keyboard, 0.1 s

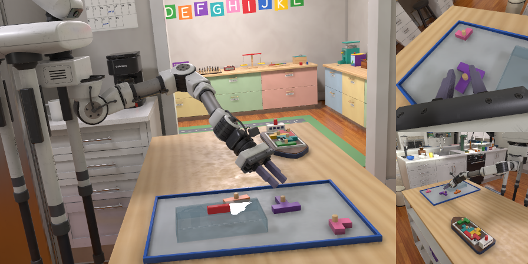R 185 443 1037, 57 58 -58, -72 1 -70, 30. Base. Camera 525, -2 26 97, 100 9 0

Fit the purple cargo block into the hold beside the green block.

> d3 f9 s3
